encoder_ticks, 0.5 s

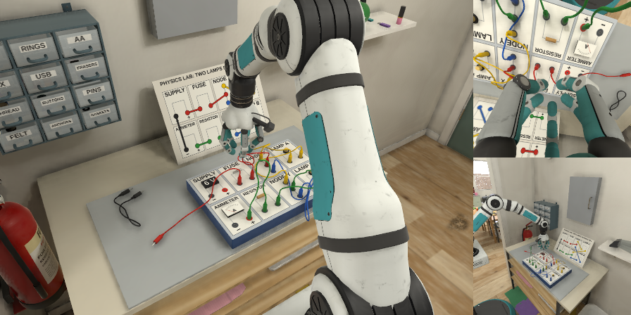R joints 17 38 88 0 55 -68, 636 -174 198, 0 0 -100, 62 78 0, 33, tips 0 -24 147, 23 -7 147, 14 20 146, -14 20 146, -23 -7 147. Torso joints 729. Base. Camera -35 255 811, 66 -41 -63, -52 -85 1
2240,2476,3044,2048,2669,1271,33,0,-24,147,23,-7,147,14,20,146,-14,20,146,-23,-7,147,729,0,0,2048

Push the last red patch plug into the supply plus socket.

2188,2448,3088,2047,2654,1485,37,0,-26,133,112,-36,129,16,21,133,-16,21,133,-113,-37,130,729,0,0,2048
